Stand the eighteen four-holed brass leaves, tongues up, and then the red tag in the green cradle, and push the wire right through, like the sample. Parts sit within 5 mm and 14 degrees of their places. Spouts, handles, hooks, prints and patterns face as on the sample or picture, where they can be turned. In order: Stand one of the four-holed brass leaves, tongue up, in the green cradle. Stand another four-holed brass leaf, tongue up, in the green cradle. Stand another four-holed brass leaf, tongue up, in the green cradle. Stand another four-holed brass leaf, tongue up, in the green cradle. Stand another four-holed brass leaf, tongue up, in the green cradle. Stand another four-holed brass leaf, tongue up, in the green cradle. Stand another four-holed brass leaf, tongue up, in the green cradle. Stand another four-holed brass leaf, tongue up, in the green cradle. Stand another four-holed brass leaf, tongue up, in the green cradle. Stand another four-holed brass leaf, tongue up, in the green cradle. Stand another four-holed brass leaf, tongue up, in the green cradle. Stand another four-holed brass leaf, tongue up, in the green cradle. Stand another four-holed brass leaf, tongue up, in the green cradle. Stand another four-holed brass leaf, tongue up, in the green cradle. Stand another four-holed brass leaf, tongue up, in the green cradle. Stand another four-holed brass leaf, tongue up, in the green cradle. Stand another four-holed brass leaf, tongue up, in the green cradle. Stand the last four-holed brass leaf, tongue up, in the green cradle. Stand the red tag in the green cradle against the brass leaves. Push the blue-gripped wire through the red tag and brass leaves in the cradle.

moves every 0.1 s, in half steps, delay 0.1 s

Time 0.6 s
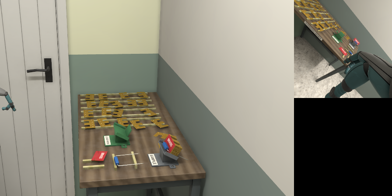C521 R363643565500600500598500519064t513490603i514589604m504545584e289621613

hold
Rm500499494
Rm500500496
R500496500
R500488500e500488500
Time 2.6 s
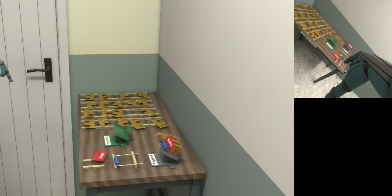C521 R363612565500600500598500519060t513489603i513589604m505536562e289592612

R500450500e500450500
R500452500e500450500
R502452500e500450500
R502452500e500450500
R502452500e500450500
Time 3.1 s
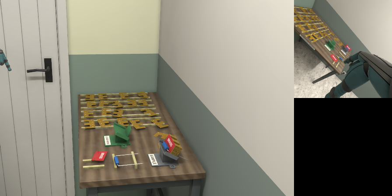C521 R363601565500600500598500519060t513489603i513589604m505536562e289581612

R502454500e498450500
R502460500e498450502
R502470500e496458504
R502482502
hold
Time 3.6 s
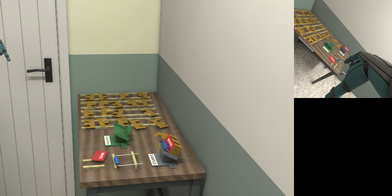C521 R363592565500600500598500519060t513489603i513589604m505536562e289570613

R500498500
hold
hold
B501500500
B507502500
B517506500
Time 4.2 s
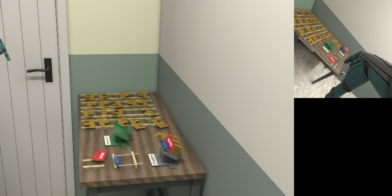C521 R363592565500600500598500519060t513489603i513589604m505536562e289569613

B528510499
B538512499
B546515499
B553517499
B559520498
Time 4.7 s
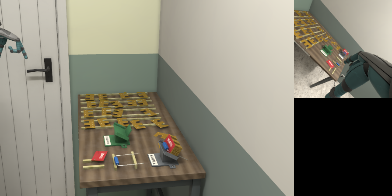C521 R380592574500600500598500518060t513489603i513589604m505536562e303569620

B563521498
B566522499
B568522499
B568522498
B565521498
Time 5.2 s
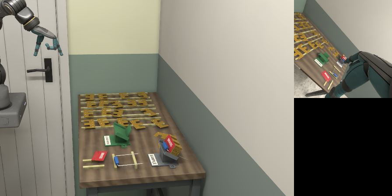C521 R410592591500600500598500518060t513489603i513589604m505536562e333569637

B561520499
B555518499
B549516499
B541514499
B532511499
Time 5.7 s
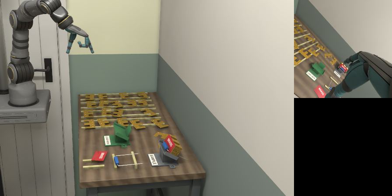C521 R437592605500600500598500517060t513489603i513589604m505536562e361569652

B521507499
B511504500
hold
hold
hold
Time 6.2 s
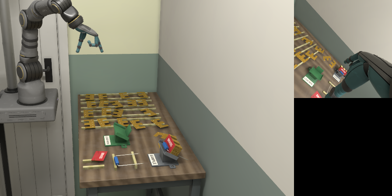C521 R444592609500600500599500517060t513489603i513589604m505536562e371569657

hold
hold
hold
hold
E505510
E516536
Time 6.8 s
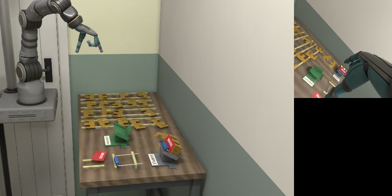C521 R444592609500600500599500517060t513489603i513589604m505536562e370569657

E531568
E542594
E545600
E538585
hold
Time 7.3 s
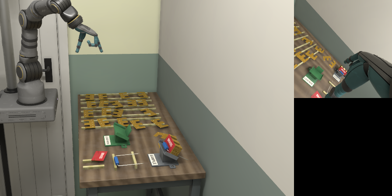C521 R444592609500600500599500517060t513489603i513589604m505536562e370569657

hold
hold
hold
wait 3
R504504501502502502500t500504501i500497501
R510510500503506505500t500508501i500492500
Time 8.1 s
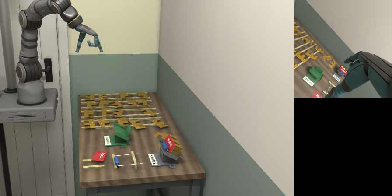C521 R444592609500600500599500517060t513489603i513589604m505536562e370569657

R522528502508514512500t500511497i500489497
R538548505513526519500t500512491i500487489
R559578511519540528500t500512487i500489487
R574600518520552534500t500510489i500490490
R584616528517560538500t501511494i501490496
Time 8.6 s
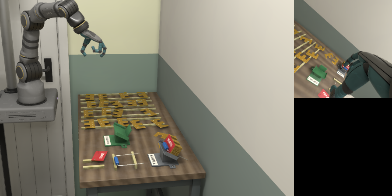C521 R449599610490599508599510503035t513506597i513571595m505536562e374570655

R587624534511564539500t500507498i500497499
R587628545502566535500t500506498i501494498m500500499
R586630550494566531500t500500499i500498500m500501500
R583630558487564524500t500501500i500498501m500500501
R580632563482560519500t500501500m500500501
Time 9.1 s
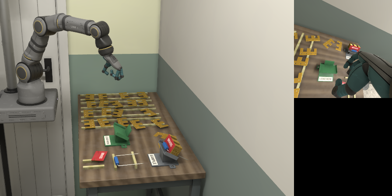C521 R468626618471592525584537460020t513517590i514561590m505537562e390576653

R576630571475556512500t500502500i501496499m500499500
R573630577471554505500t501511497i502488495m500500497
R570626584467550494500t500501500i500501500m500500499
R565624589466544488500i499504502m500500501
R560616594465536479500
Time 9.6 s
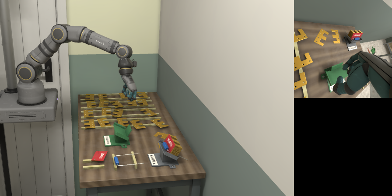C521 R484656634473594521554532423010t514523589i515554589m505536561e406587663

R554608595468530474500m500500501
R543590585474522473500
R532568569482514476500
R518542544489508482500
R510522524494504489500
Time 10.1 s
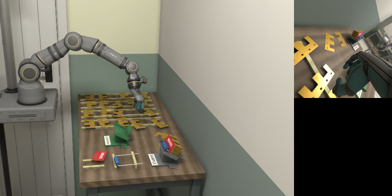C521 R496678653492600503539506408017t513519590i514560592m505536563e415599681

R502510509
hold
R500500500
hold
hold
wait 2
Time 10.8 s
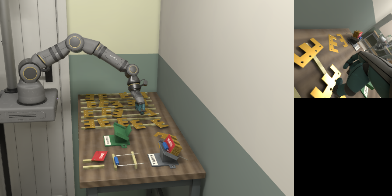C521 R498682656497600500538501407017t513519590i514560592m505536563e415601684

R500498498
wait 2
R500506498
R498516500
R498530500
R498540500
R498546498
